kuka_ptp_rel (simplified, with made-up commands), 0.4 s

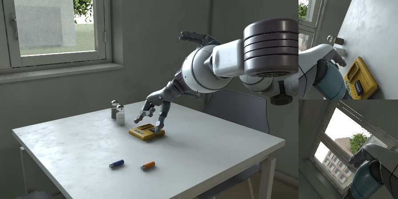R joints 73 40 -37 129 -22 -49 140, 777 -91 348, 69 72 10, 65 -67 35, 119, tips 21 -14 152, 30 130 154, 6 130 155. L joints -45 140 66 101 41 -57 40, 888 181 43, 30 47 -83, -84 54 -1, 80, tips 22 10 153, 22 -126 154, 9 -54 86. Torso joints 271. Camera 531 1183 449, 32 -91 -27, -94 -33 0

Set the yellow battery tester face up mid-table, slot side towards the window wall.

R: PTP_REL {A1 -0.27, A2 0.01, A3 0.00, A4 -0.10, A5 -0.25, A6 0.17, A7 0.17}
L: PTP_REL {A1 4.56, A2 -3.51, A3 1.83, A4 7.23, A5 3.77, A6 -4.88, A7 -1.54}
L: GRIP(80.7)
L: SET_middle({middle_x 0.0, middle_y -0.8, middle_z 3.5})
SET_torso({t1 1.8})
